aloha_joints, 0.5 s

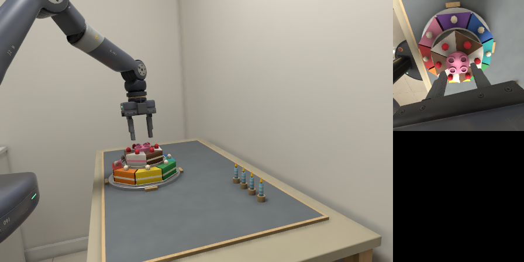R joints -48 48 70 -5 64 118, 424 381 163, 4 -8 -100, 92 38 0, 53. Torso joints 548. Base. Camera 484 -577 348, 14 97 -19, 99 -15 -5
[-0.842, 0.835, 1.221, -0.093, 1.121, 2.061, 0.48, 0.548, 0.000, 0.000, 0.000]

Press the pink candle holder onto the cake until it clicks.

[-0.808, 0.861, 1.263, -0.001, 1.019, 2.205, 0.48, 0.548, 0.000, 0.000, 0.000]
